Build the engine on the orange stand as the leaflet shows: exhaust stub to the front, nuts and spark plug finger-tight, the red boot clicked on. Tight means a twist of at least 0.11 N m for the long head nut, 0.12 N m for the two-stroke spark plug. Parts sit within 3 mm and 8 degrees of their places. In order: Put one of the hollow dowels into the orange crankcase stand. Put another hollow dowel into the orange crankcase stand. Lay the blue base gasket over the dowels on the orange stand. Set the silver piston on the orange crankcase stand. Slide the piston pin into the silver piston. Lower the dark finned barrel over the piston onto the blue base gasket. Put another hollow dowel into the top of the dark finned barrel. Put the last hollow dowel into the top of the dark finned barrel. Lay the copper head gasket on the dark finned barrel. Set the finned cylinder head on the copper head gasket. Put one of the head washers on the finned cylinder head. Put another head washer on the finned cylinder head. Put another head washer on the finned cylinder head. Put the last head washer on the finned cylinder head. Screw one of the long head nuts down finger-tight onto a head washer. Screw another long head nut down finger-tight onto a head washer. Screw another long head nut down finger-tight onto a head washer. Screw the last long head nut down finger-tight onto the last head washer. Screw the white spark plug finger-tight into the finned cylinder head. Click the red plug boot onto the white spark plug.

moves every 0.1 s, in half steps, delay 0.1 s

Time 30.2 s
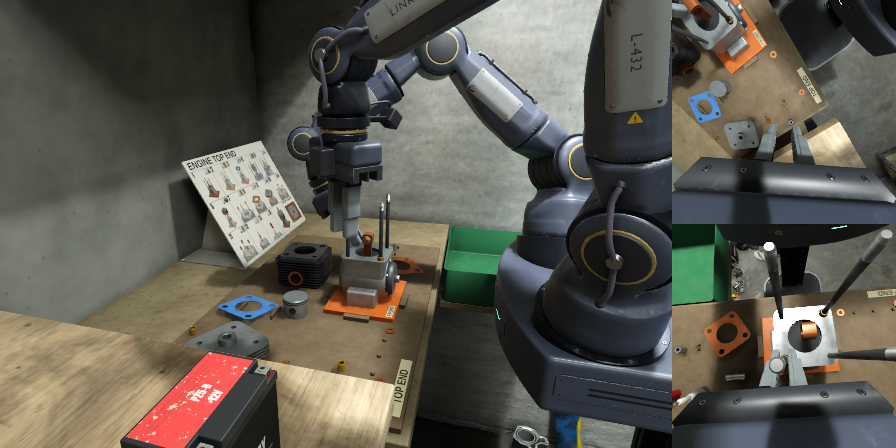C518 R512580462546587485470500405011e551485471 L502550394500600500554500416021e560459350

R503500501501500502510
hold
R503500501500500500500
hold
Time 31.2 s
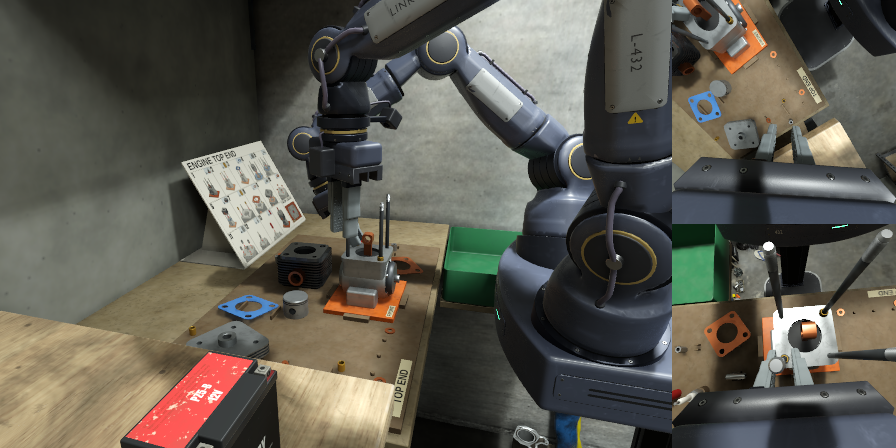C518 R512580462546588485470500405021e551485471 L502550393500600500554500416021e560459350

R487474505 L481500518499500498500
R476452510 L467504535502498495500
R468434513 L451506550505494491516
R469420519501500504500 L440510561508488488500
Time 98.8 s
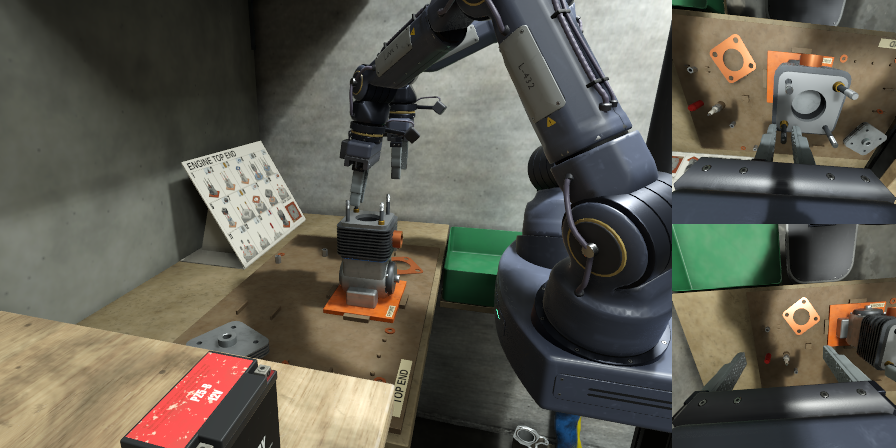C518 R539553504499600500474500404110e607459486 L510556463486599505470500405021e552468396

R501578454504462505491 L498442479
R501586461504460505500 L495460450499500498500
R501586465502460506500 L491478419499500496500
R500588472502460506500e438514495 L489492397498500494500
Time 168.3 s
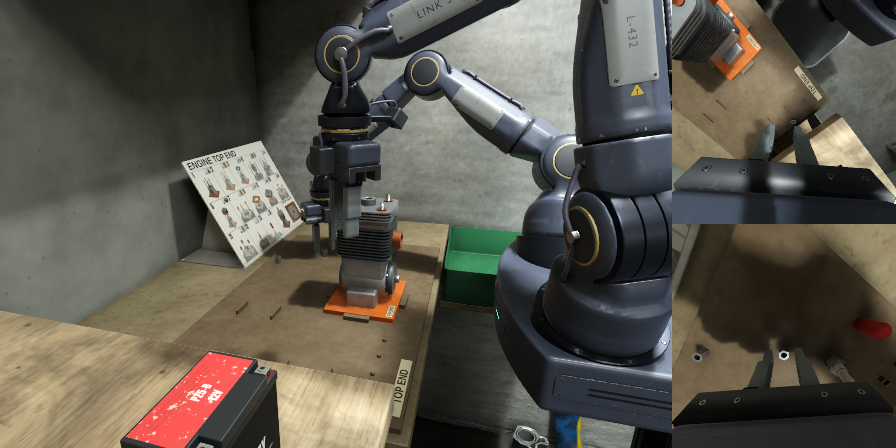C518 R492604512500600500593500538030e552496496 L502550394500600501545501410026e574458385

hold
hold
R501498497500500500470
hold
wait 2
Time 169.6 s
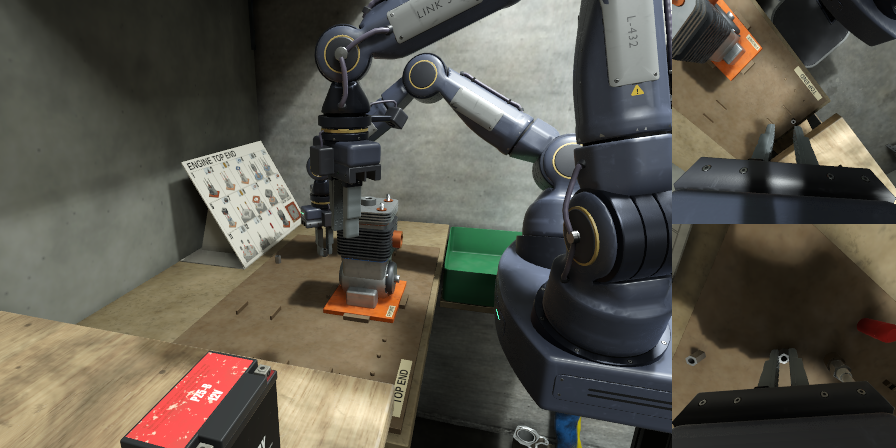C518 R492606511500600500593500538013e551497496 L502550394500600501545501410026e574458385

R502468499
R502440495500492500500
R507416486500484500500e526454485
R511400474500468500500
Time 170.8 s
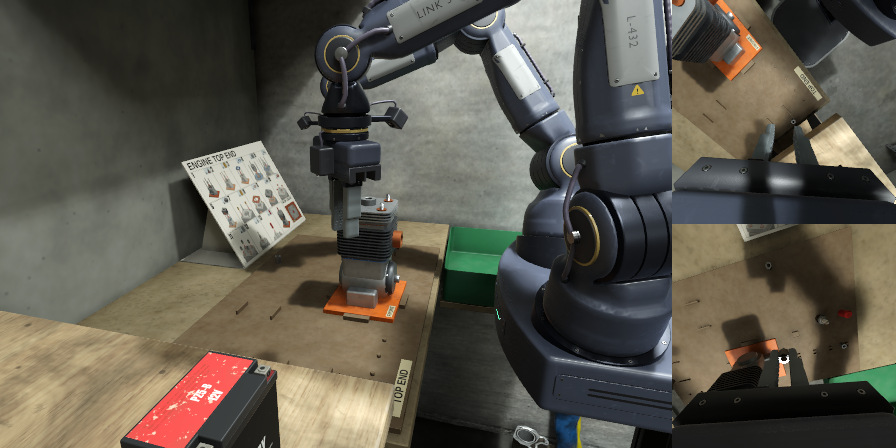C518 R501557487500600501542500591013e574471489 L502550394500600501545501410026e574458385

R533436416500452500500
R532446418499460498500
R528462426499470498500
R521486444500484500500
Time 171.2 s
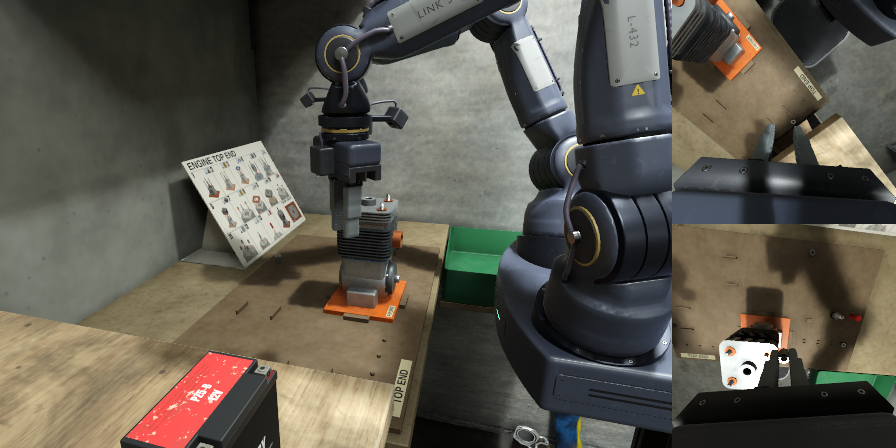C518 R508545469500600501509499600013e582466485 L502550394500600501545501410026e574458385

R514506464498494501500
R508518484
R502520495
R502514499
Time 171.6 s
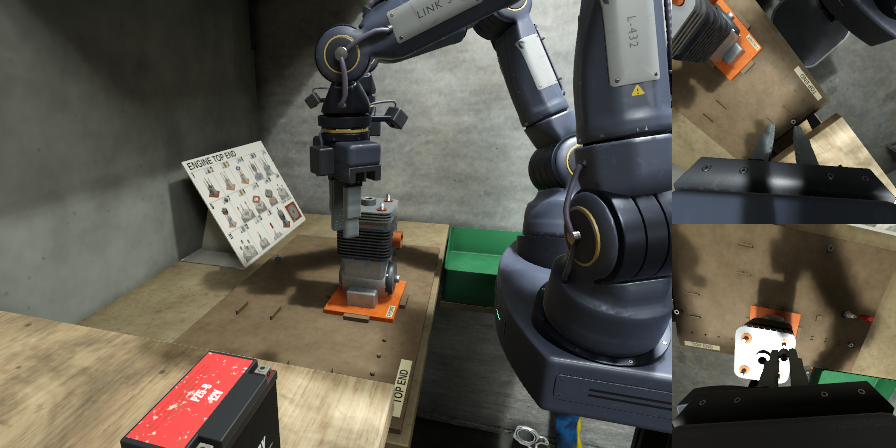C518 R510546463500600500504500600013e583465484 L502550394500600501545501410026e574458385

hold
hold
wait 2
R502504499
R502510499
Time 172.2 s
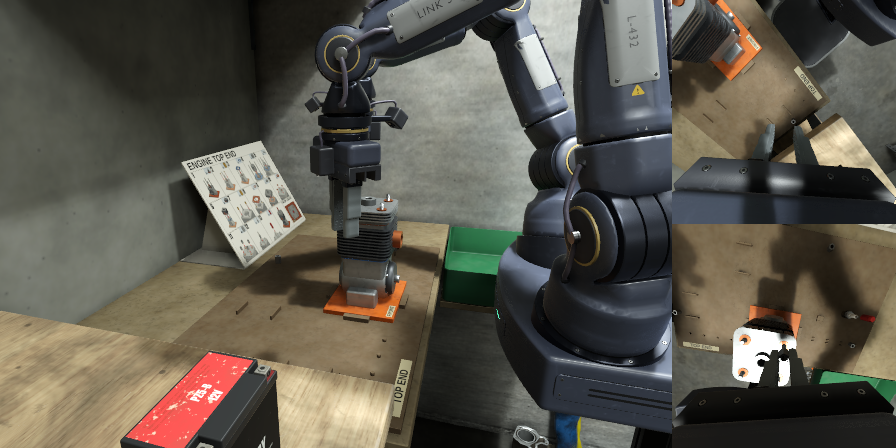C518 R510548463500600500505500600013e582465484 L502550394500600501545501410026e574458385

R503514501
R503514501
R502510499
R502506499
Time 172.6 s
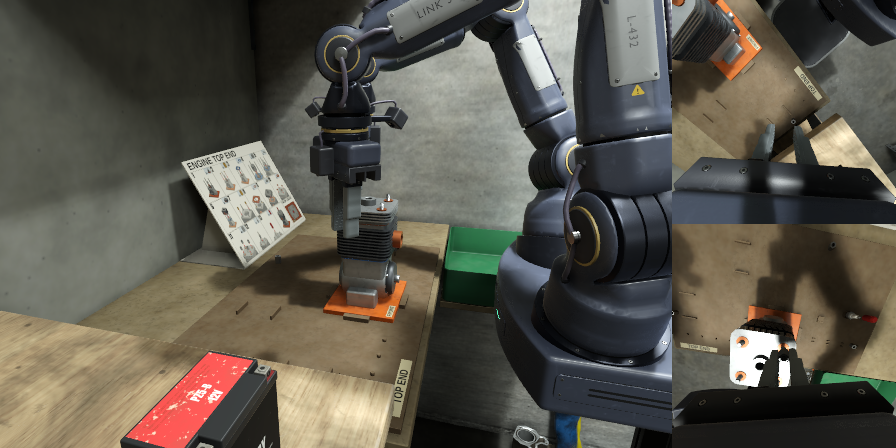C518 R510550463500600500505500600013e581466484 L502550394500600501545501410026e574458385

hold
hold
hold
R501502497e497498493
R501504497
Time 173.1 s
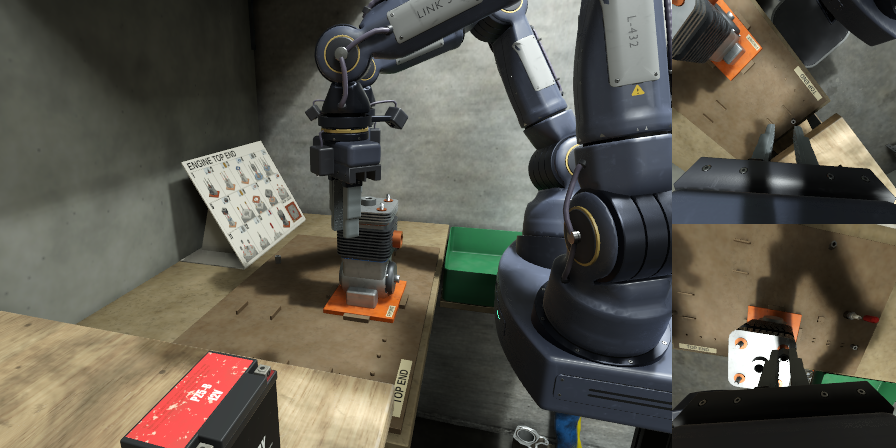C518 R510551463500600500505500600013e581466484 L502550394500600501545501410026e574458385

R502504499
R502504499500508500500
R502502499500548500500
R502500499500592500500
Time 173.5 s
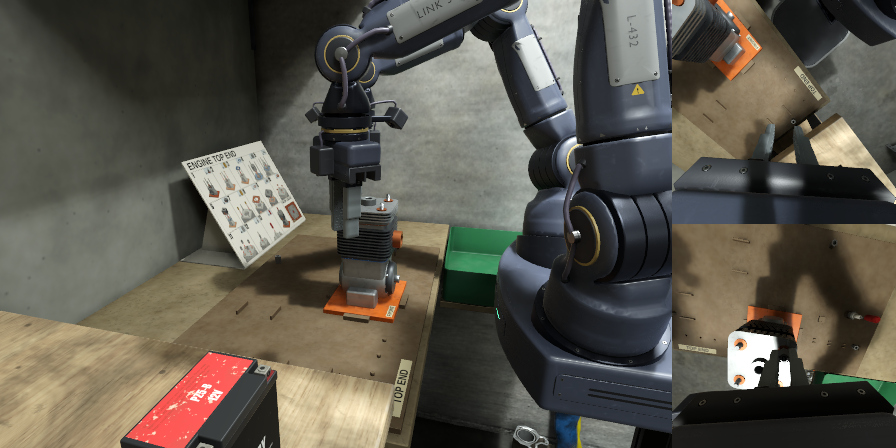C518 R510552463500600500507500600013e581466483 L502550394500600501545501410026e574458385

R502500499500616500500
R502500499500616500500
R502500499500618500500
R502500499502618499500e500494468
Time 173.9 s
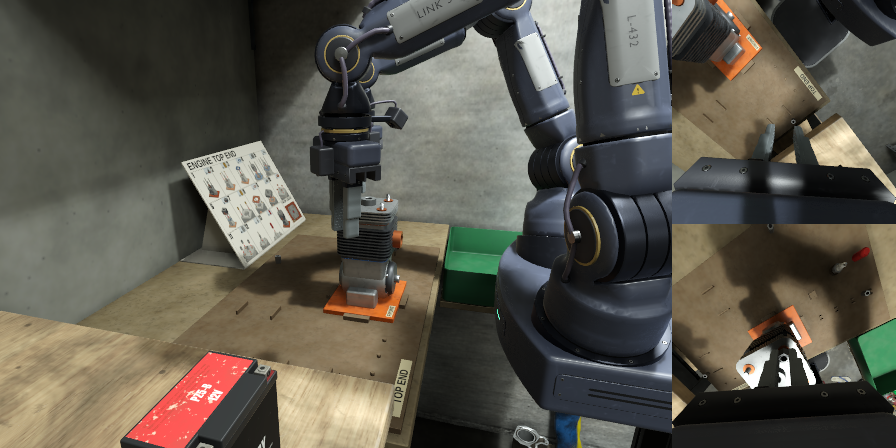C518 R510553462500600500575500566013e581464479 L502550394500600501545501410026e574458385

R502500499502618499500
R502500499500616500500
R502500499500616500500
R502500499500616500500
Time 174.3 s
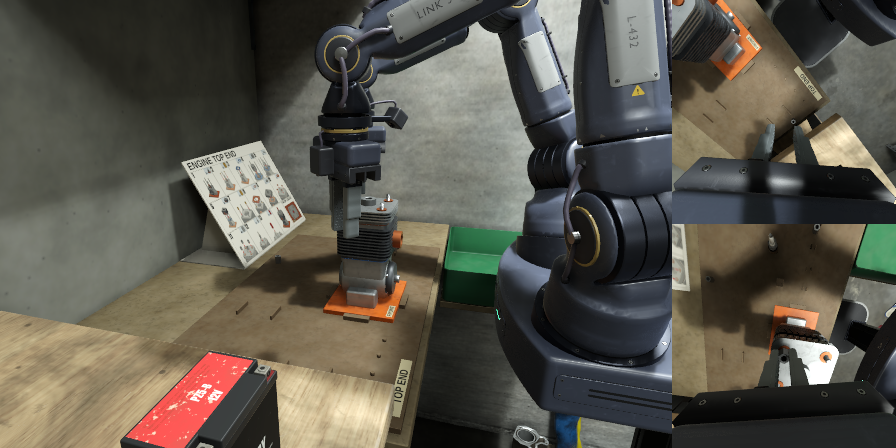C518 R510553462500600500599500484013e582463473 L502550394500600501545501410026e574458385

R503500501500618500500
R503500501500620500500e498496462
R503500501500618500500
R503500501500618500500
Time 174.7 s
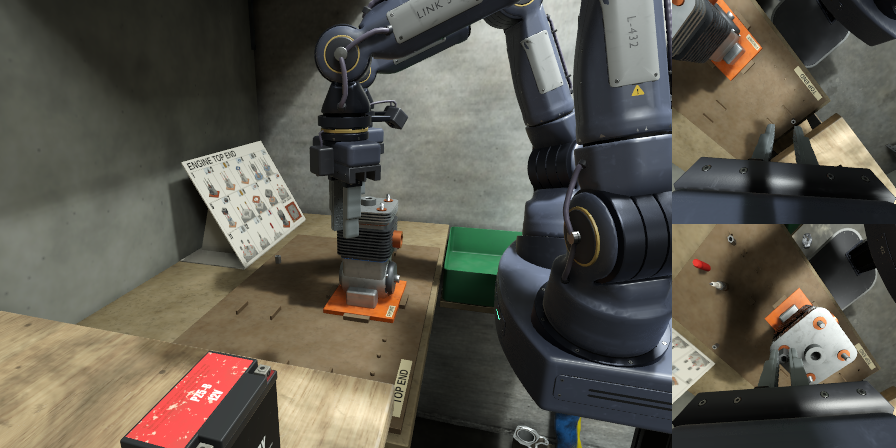C518 R510553463500600500551500414013e582462467 L502550394500600501545501410026e574458385

R503500501500616500500
R503500501500618500500
R503500501500616500500
R503500501500618500500e495504455
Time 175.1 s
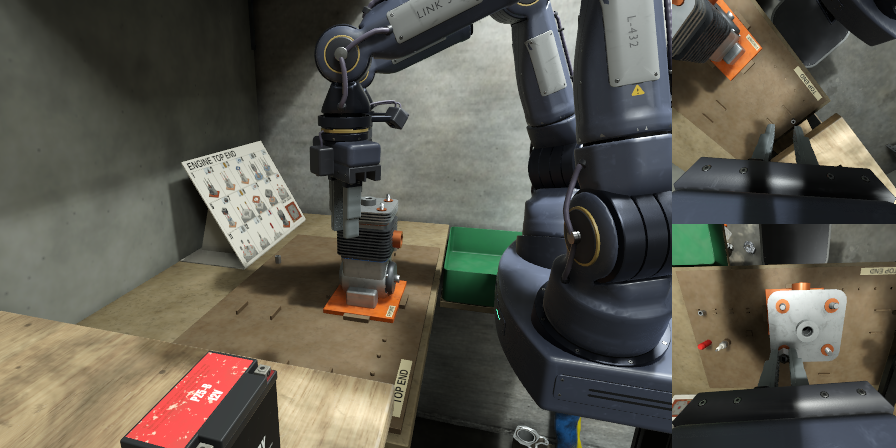C518 R510553463500600500455500411013e582462458 L502550394500600501545501410026e574458385

R503500501500618500500
R503500501500618500500
R504500500500616500500
R504500499500616500500
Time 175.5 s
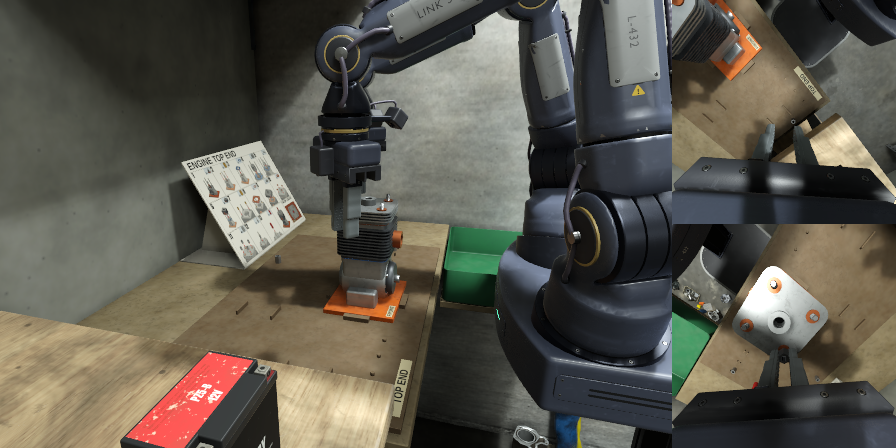C518 R510553463500600500405500468013e581463450 L502550394500600501545501410026e574458385

R504500499500618500500
R504500499500618500500e488520444
R504500499500618500500
R502500499500608500510
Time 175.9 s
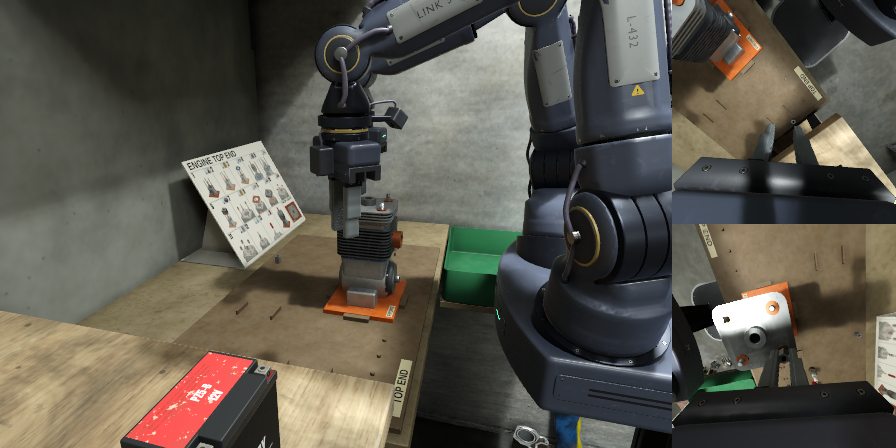C518 R510553463500600500421500561013e579467437 L502550394500600501545501410026e574458385

R502500499500570500508
hold
hold
hold
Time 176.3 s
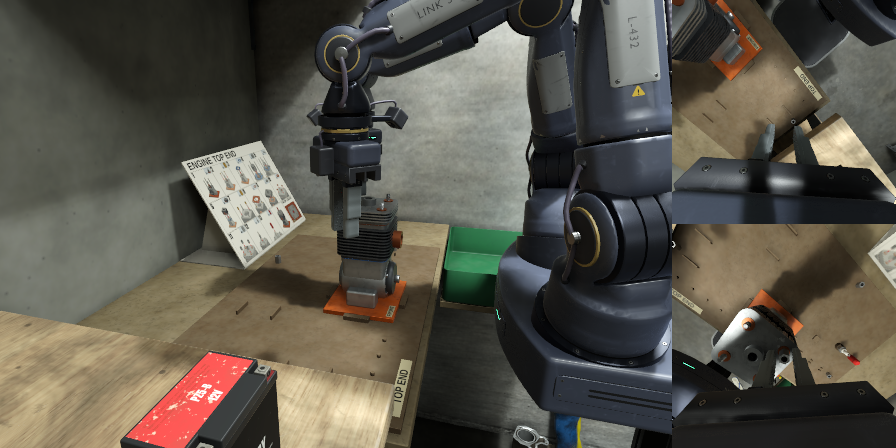C518 R510553463500600500453500588022e578468433 L502550393500600501545501410026e574458385

R503500501500500500500
hold
hold
R502498499
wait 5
R503498501
hold
R503500501
R503500501
hold
R503498501500492500500
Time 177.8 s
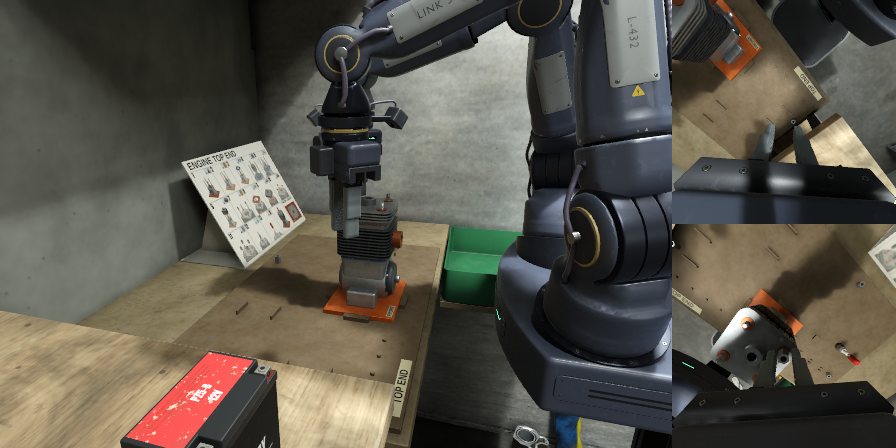C518 R510553463500600500453500588021e578468433 L502550394500600501545501410026e574458385

R503498501500454500500
R502500499500412500500
R502498499500394500500
R502498499500388500500
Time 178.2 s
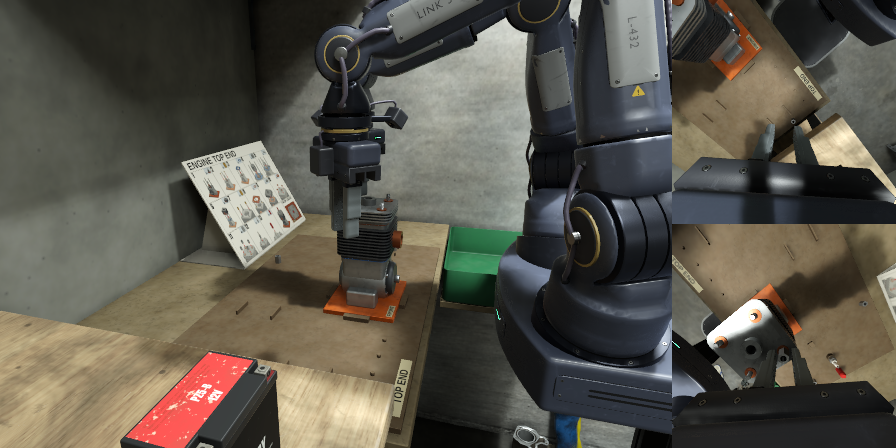C518 R510553463500600500426500568021e579466438 L502550393500600501545501410026e574458385

R503498501500390500500e506488543
R503498501500390500500
R502500499500388500500
R502498499500388500500
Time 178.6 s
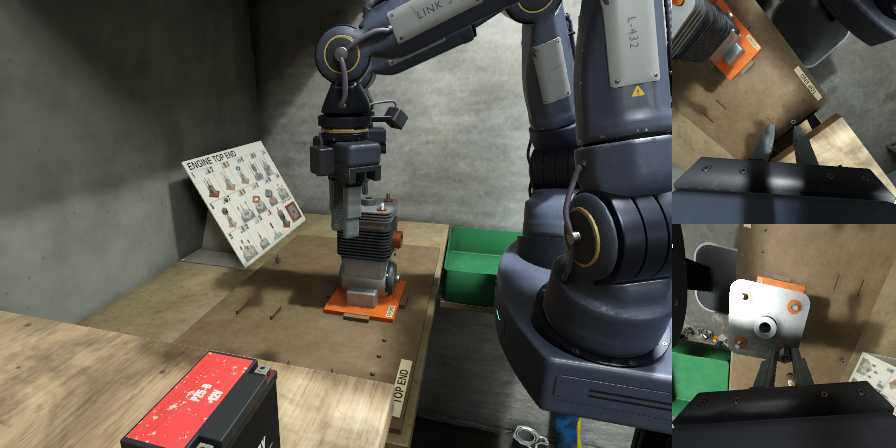C518 R510553463500600500400500491021e581463448 L502550394500600501545501410026e574458385

R502498499500388500500
R502498499500388500500
R502500499500388500500e498498533
R502498499500388500500
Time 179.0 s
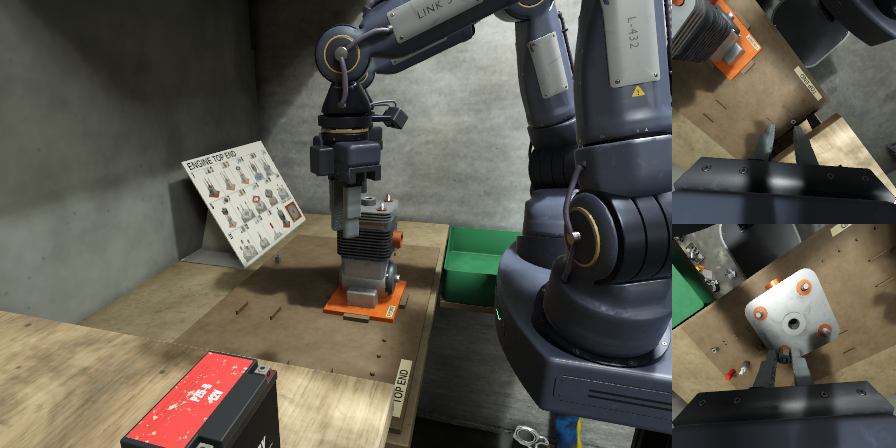C518 R510553463500600501441500419021e582462457 L502550394500600501545501410026e574458385

R501498497500388500500
R502500499500390500500
R502500499500392500500
R502498499500390500500
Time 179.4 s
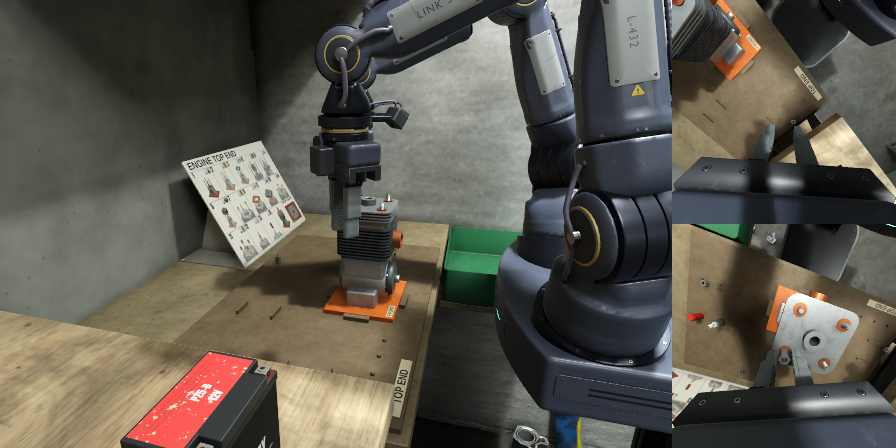C518 R510553463500600500530500405021e582462467 L502550394500600501545501410026e574458385

R502498499500388500500
R502500499500386500500e498504522
R504500499500390500500
R504498499500396500479
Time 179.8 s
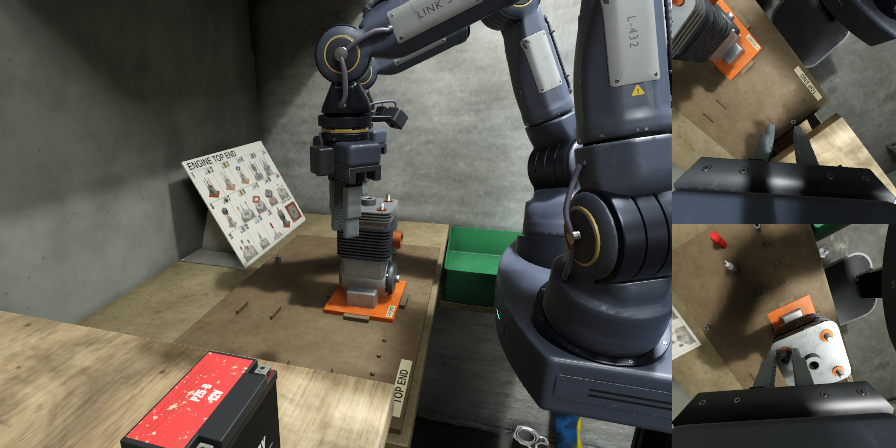C518 R510553463500600500586500449021e582463471 L502550394500600501545501410026e574458385

R503498501500436500500
R503498501500478500500
R502498499
hold
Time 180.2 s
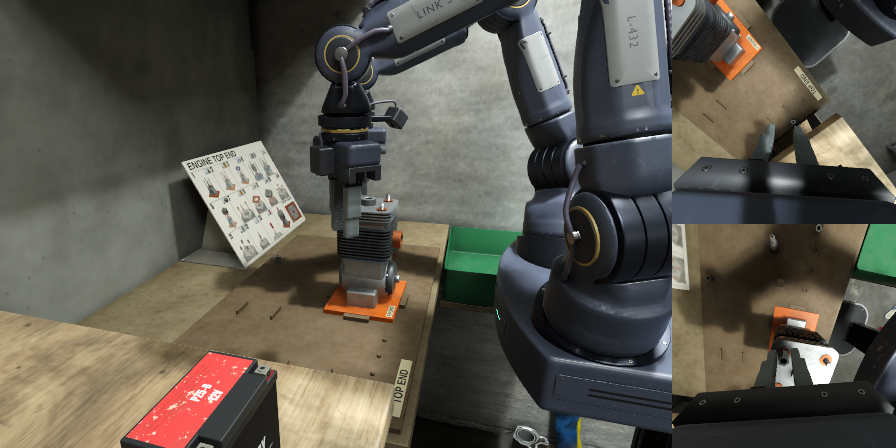C518 R510553463500600500600500497014e582463475 L502550394500600501545501410026e574458385

hold
R504498499500508500500
R504498499500550500500
R504498499500594500500
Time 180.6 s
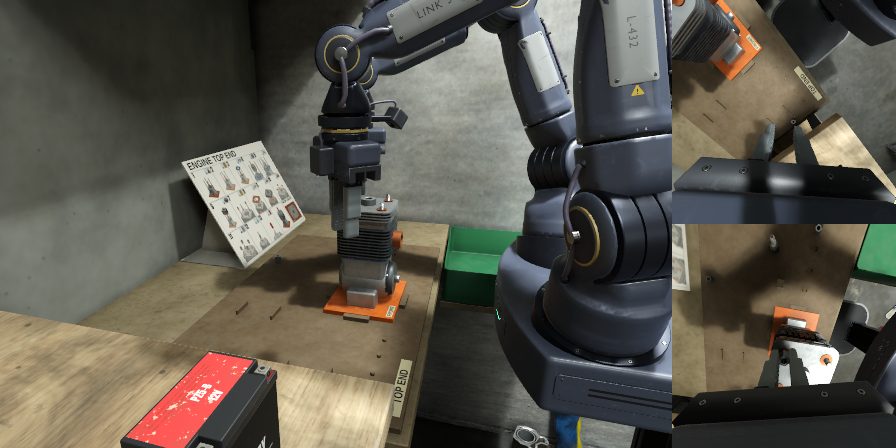C518 R510553463500600500600500495013e582463474 L502550394500600501545501410026e574458385

R503498497500614500500
R501498497500618500500e497496465
R501498497500616500500
R500498500500618500500
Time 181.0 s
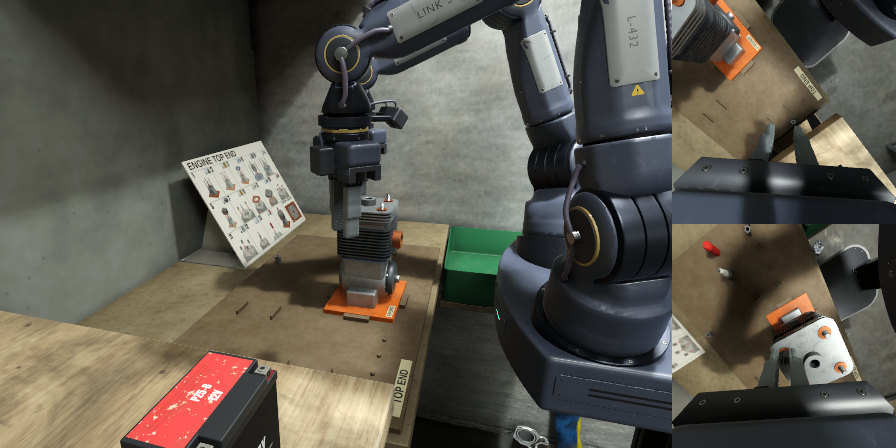C518 R510553463500600500567500425013e582462469 L502550394500600501545501410026e574458385

R500498500500620500500
R500498500500618500500
R500498500500620500500e496502458
R501498502500618500500
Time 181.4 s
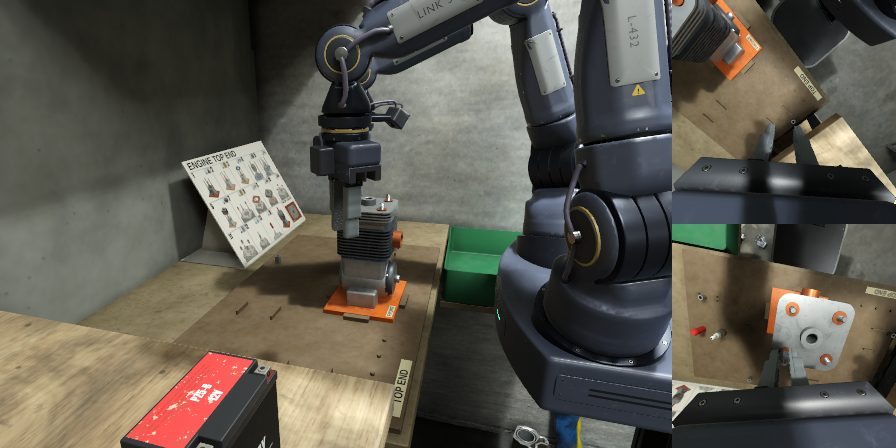C518 R511553463500600500484500401013e582462462 L502550394500600501545501410026e574458385

R501498502500616500500
R501498504500618500500
R501498504500620500500
R501498504502622499500e491510445
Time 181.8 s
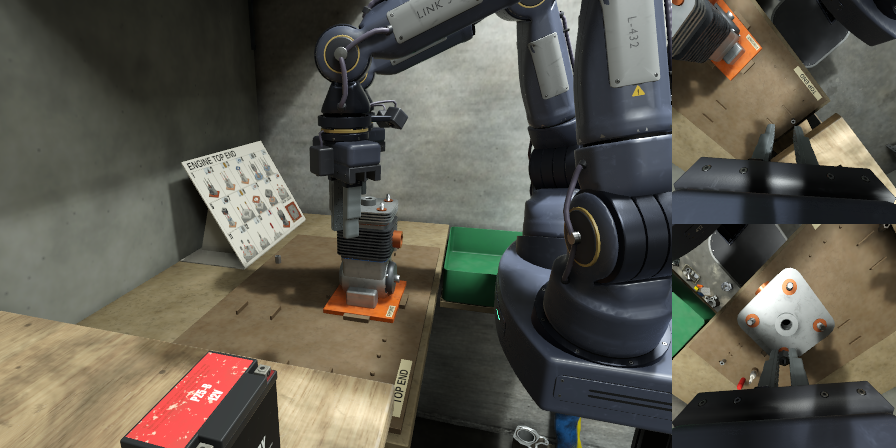C518 R510553462500600500414500449013e581462453 L502550393500600501545501410026e574458385

R501498504502618499500
R502498506502618499500
R504498505502618499500
R504498505502618499500
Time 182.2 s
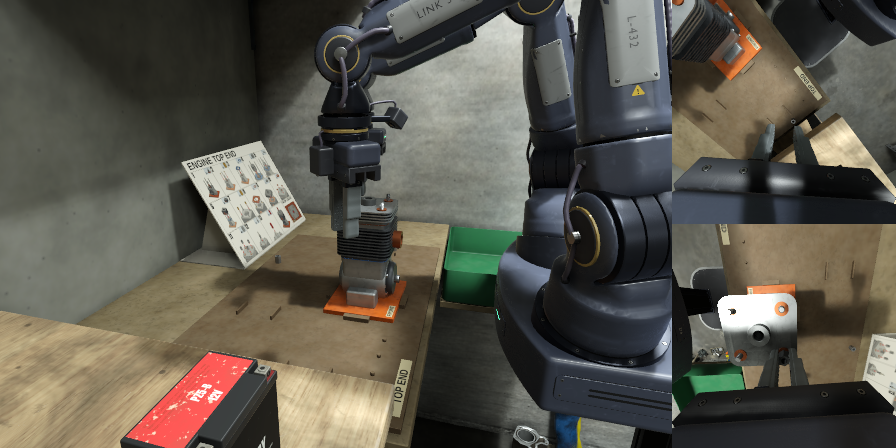C518 R510553462500600500407500536013e580465442 L502550393500600501545501410026e574458385

R506498504502618499500e486526443
R506498504502620499500
R506498504502620499500
R505498502500612500510
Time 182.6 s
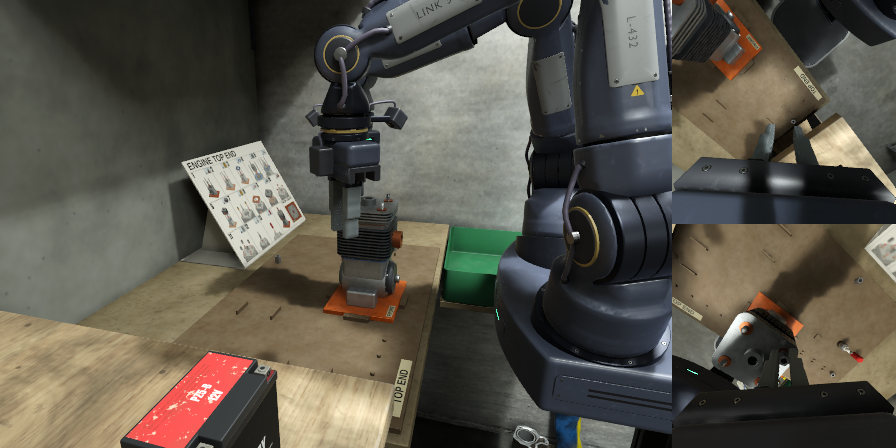C518 R510553463500600500469500595013e578469431 L502550393500600501545501410026e574458385

R507498501500570500508
hold
hold
hold
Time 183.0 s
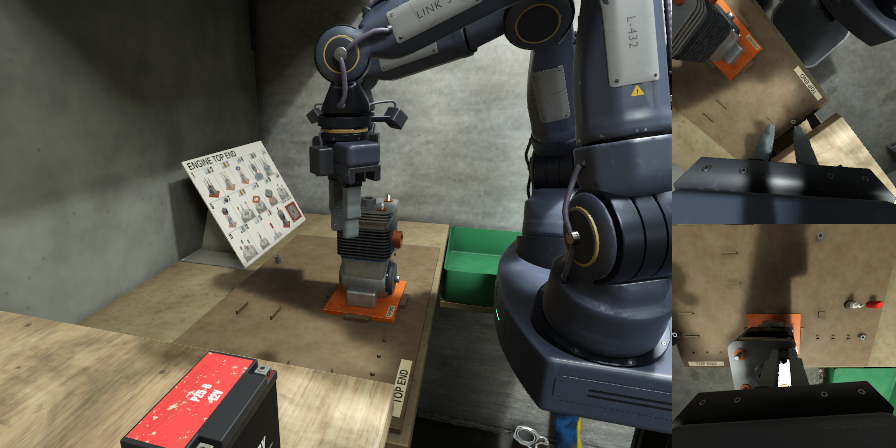C518 R510553463499600500523500597014e576473425 L502550394500600501545501410026e574458385

R503500501
hold
hold
hold
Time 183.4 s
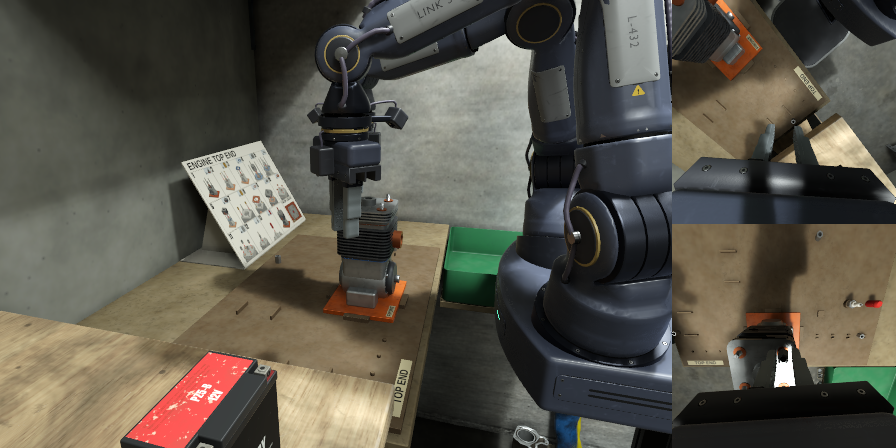C518 R510553463499600500522500598021e576473425 L502550394500600501545501410026e574458385

R502500499500452500500
R502500499499404498500
R503498501500386500500
R503498501500384500500e512476545
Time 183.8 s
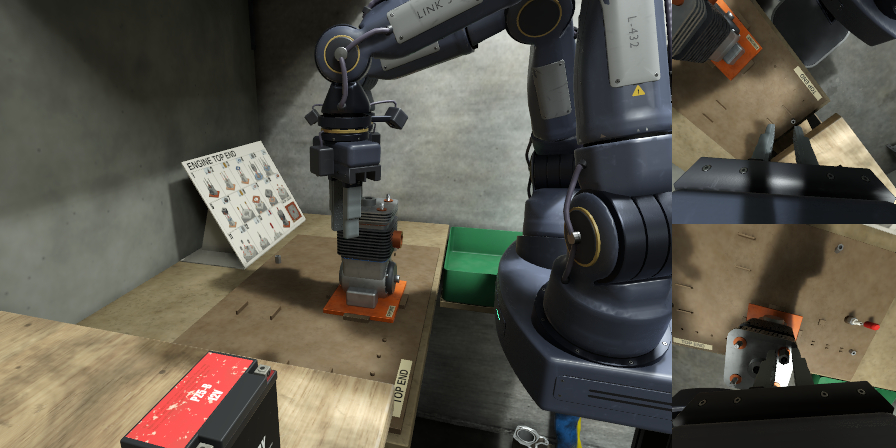C518 R510554463500600500487500599021e577471429 L502550393500600501545501410026e574458385

R503498501500384500500
R502498499500386500500
R502498499500384500500
R503498501500384500500
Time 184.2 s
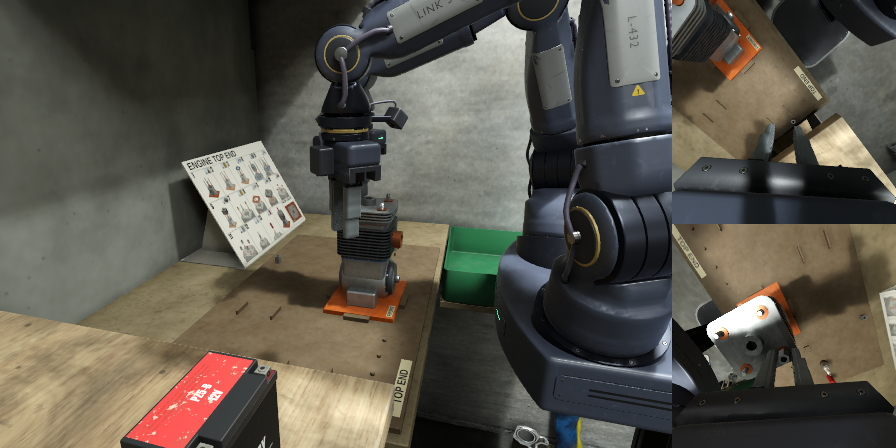C518 R510553463500600500416500554021e579465440 L502550394500600501545501410026e574458385

R503498501500386500500
R502498499500386500500
R502498499500384500500e503494540
R502498499500382500500
